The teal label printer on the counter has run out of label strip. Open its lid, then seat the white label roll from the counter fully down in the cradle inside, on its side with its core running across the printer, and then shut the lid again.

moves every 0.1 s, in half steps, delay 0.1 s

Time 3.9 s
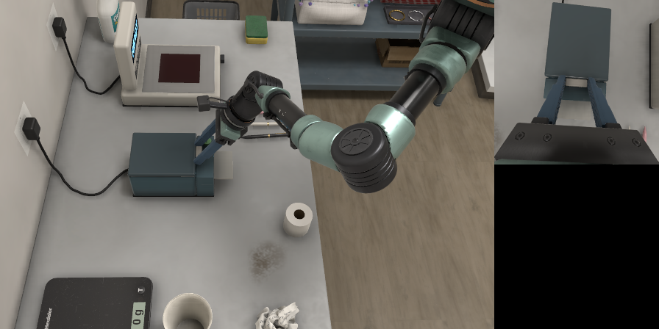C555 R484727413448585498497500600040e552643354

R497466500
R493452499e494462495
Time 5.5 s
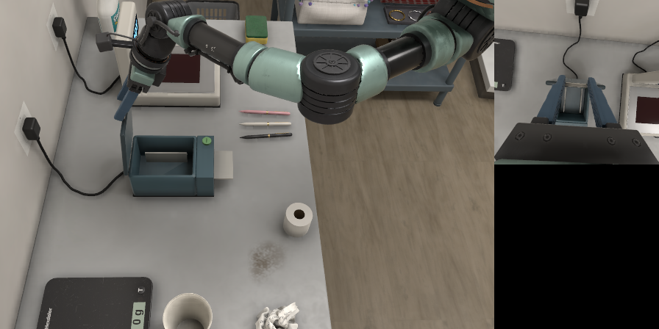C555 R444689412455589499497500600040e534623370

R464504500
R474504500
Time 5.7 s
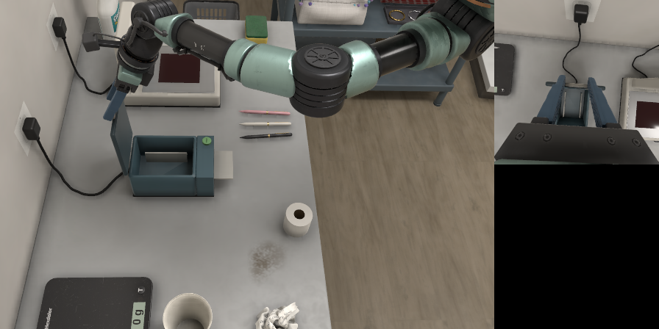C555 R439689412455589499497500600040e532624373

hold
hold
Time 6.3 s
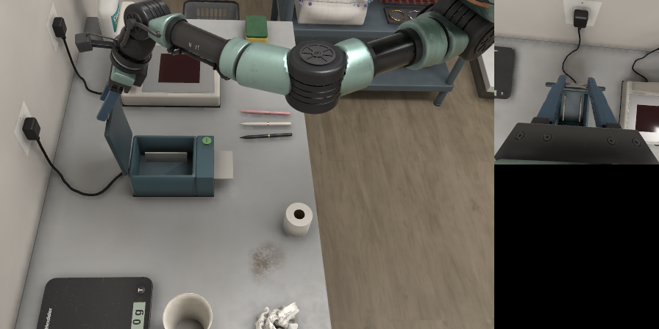C555 R438690412454589498497500600040e531624374

hold
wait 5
R500500500500500500540
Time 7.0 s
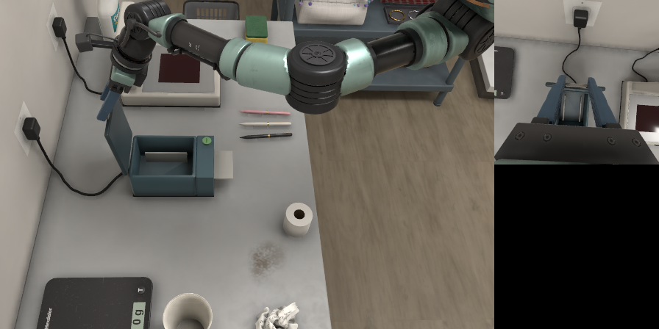C555 R438690412454589498497500600040e531624374

hold
hold
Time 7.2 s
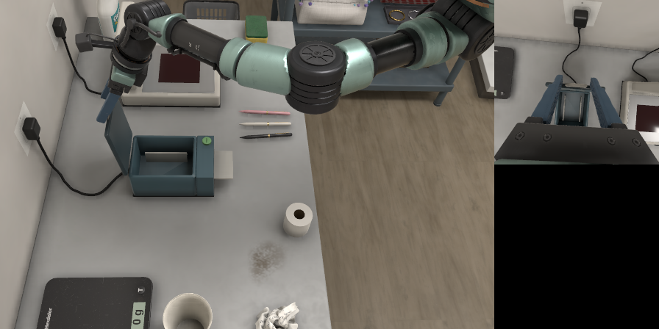C555 R438690412454589498497500600064e531624374

hold
hold
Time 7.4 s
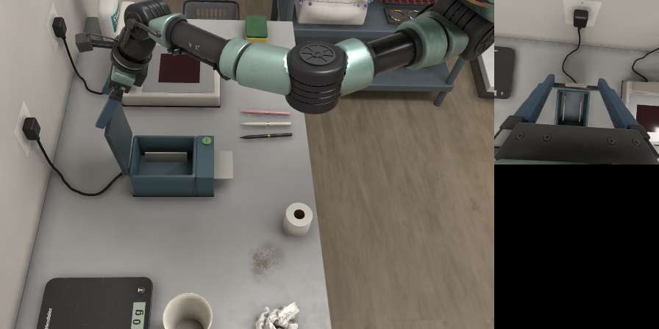C555 R438690412454589498497500600080e531624374

R504498501500502500500
R514496501502504501500
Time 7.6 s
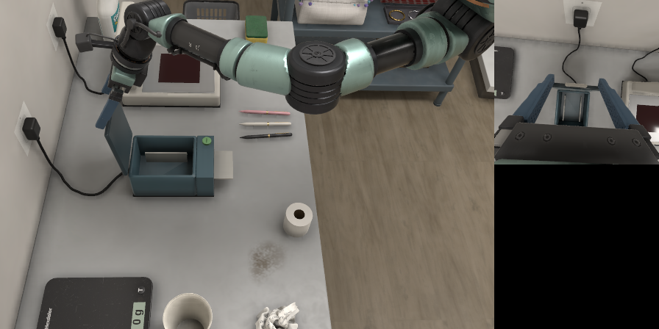C555 R438690412455589499497500600080e532624374

R534496499504512505500
R556500490505520506500
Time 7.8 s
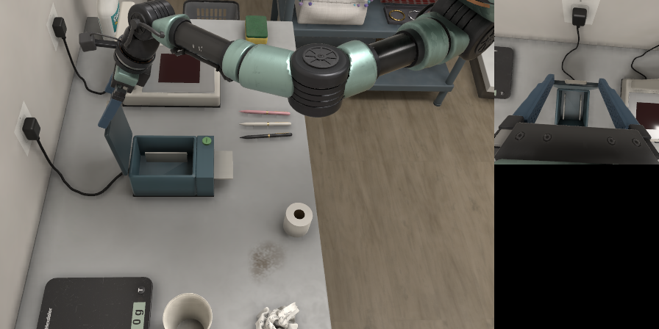C555 R442689412453588502501499600080e534623369

R573510481507526508500
R582524472509530512500
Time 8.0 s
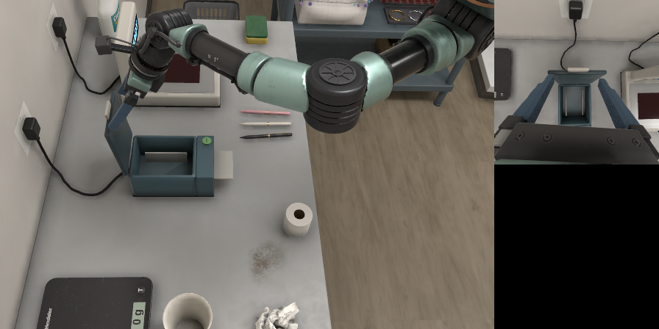C555 R450690410451587508511497599080e541624360

R588532467510534513500
R591536464511536511500
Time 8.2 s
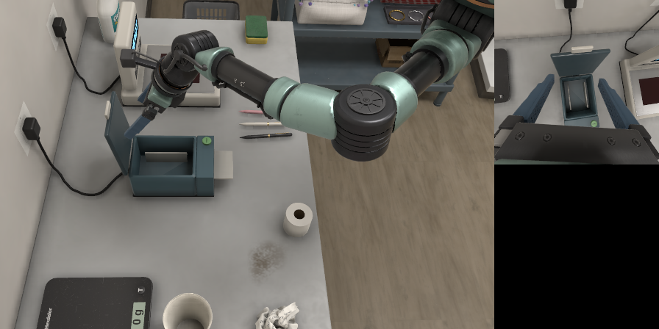C555 R459693406448583518524494597080e552627351

R591538464511536511500
R591536464510536513500
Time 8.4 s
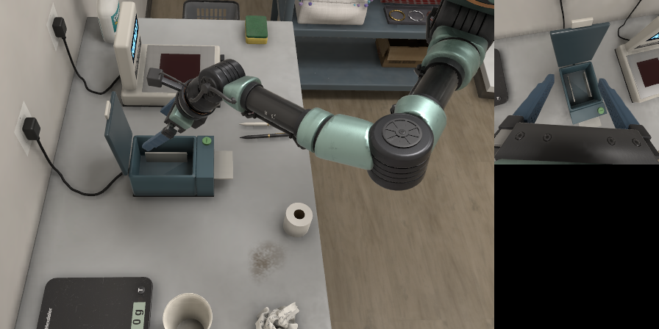C555 R470697402447580528537492593080e565631343

R593536465510536513500
R593536465511534511500
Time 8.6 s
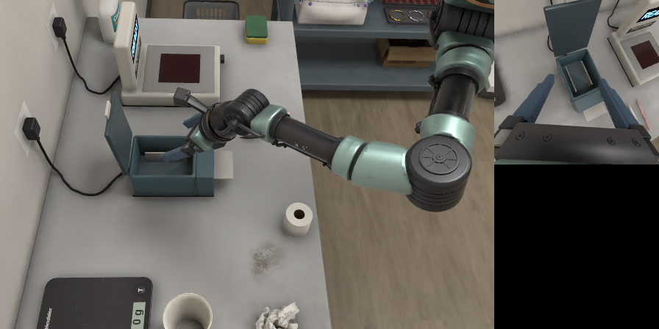C555 R480701398447576538550491586080e578635339

R592536463510534510500
R591536461509534512500
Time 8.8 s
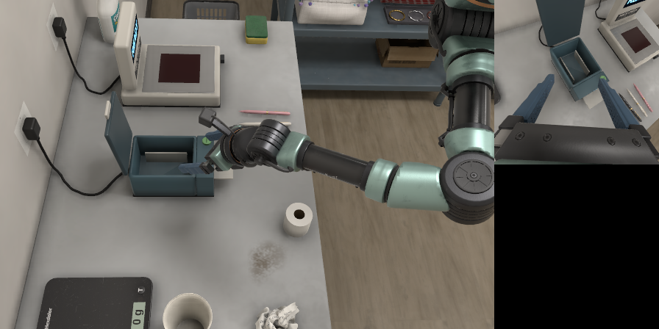C555 R490705394449572548560490579080e591640338

R591538461507532511500
R592536460507530511500
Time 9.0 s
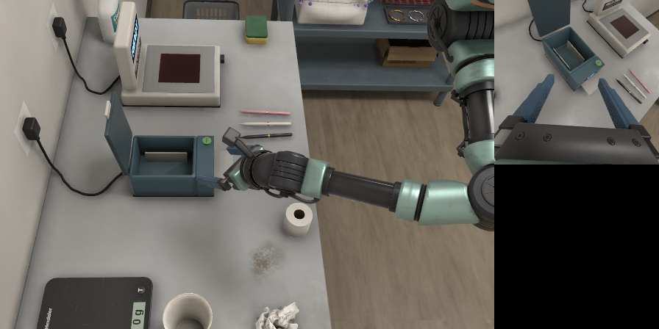C555 R498708391451569554567490573080e597644338

R592536460507528511500
R593536461508530509500
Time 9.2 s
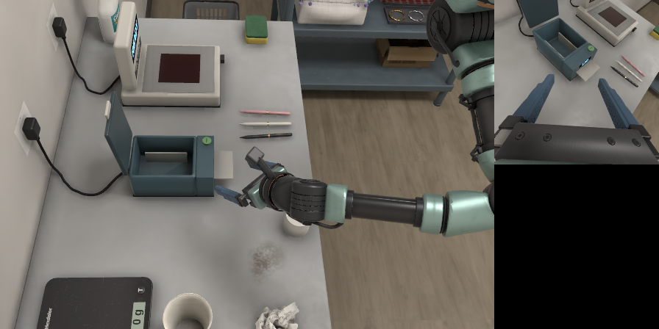C555 R510713385455564562577492564080e612653343

R595536459508530509500
R594538457507528511500
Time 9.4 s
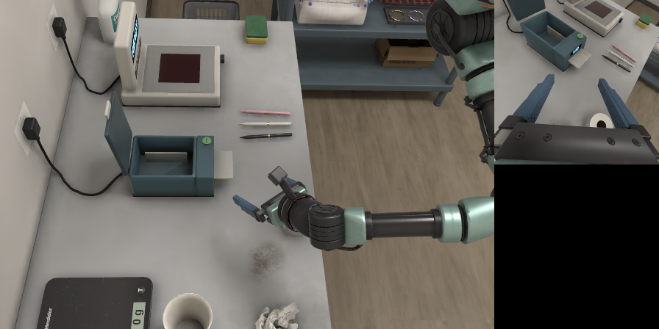C555 R521716381460560569583493555080e618657346

R594538457505530509500
R593538458507530508500
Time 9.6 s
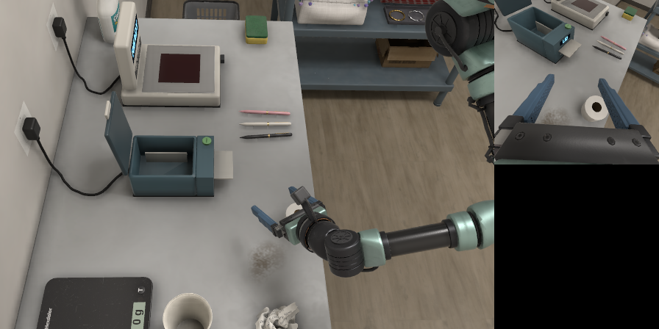C555 R531720376464556575589496546080e622659348

R578544467507528508500
R560550481505526506500
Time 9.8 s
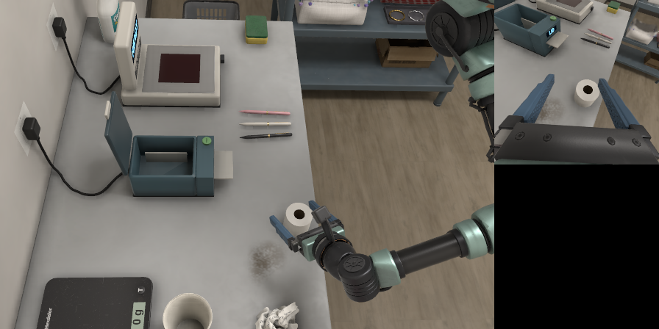C555 R540725373470553580593498536080e622661350

R538546494504522505500
R516536502503514502500
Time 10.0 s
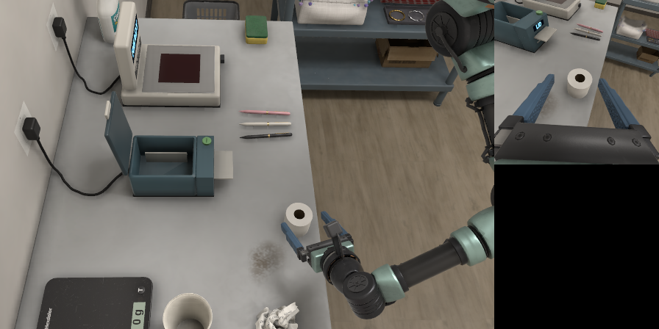C555 R544730372475550583596500529080e620664350

R504522505500508500500
hold
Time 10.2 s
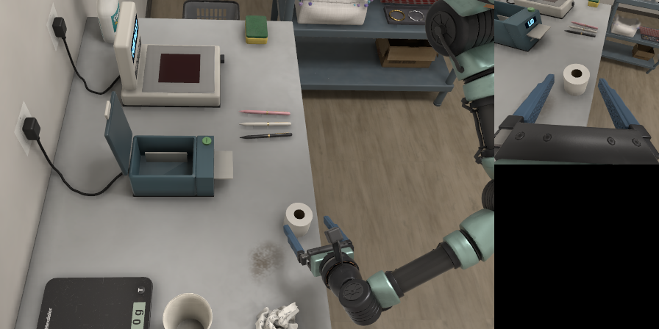C555 R545732372478550584597500525080e617665350

R500502500
R500502500500500500500
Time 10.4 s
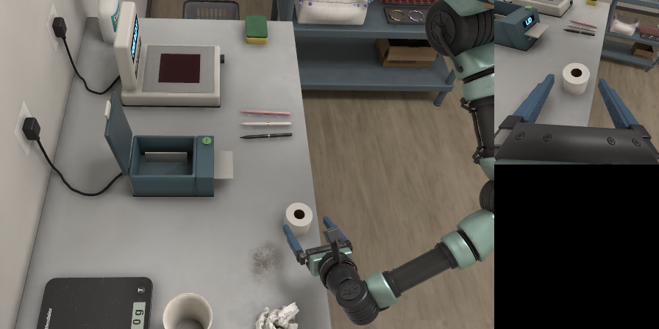C555 R545733373478550584597500525080e617665350

hold
R500500500
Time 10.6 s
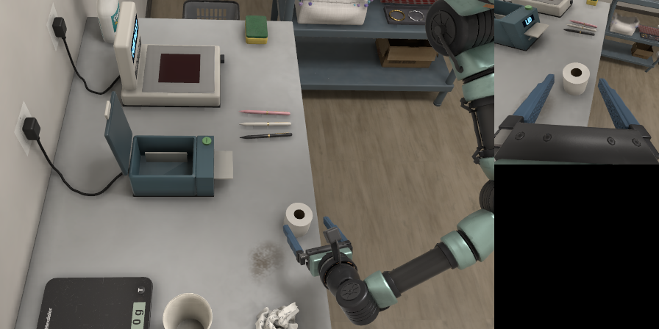C555 R545733373478550584597500525080e617665350

R499506504
R497516510
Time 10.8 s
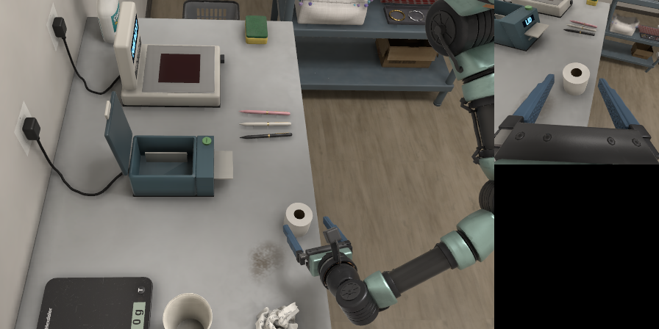C555 R545733373478550584597500525080e617665350

R494530521
R491544531
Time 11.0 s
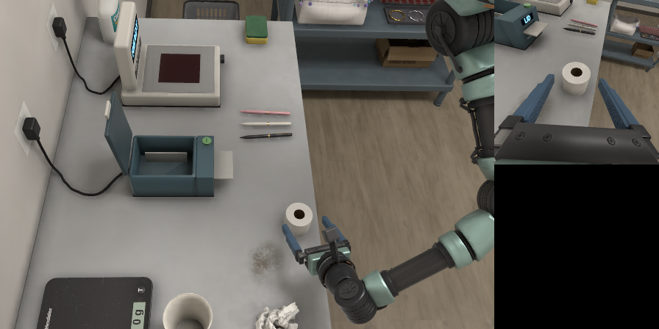C555 R544735374478550584597500525080e617666351

R490548535
R491542534
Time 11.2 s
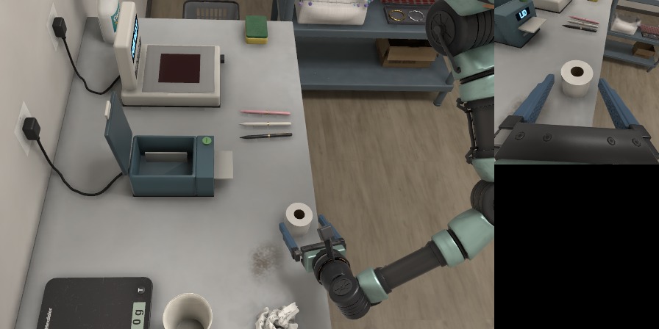C555 R543742379478550584597500525080e615670353

R493530525
R496518515
